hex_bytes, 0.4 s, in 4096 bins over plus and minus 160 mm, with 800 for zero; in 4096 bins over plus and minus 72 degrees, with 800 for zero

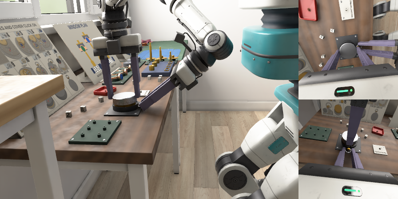R -26 252 749, -78 61 13, 16 0 99, 24. L -87 223 759, 4 100 -1, 99 -4 -17, 69. Base. Camera 272, -2 31 95, 100 6 0

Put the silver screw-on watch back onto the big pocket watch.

800800800800800800E488017FC857800800800873800800800
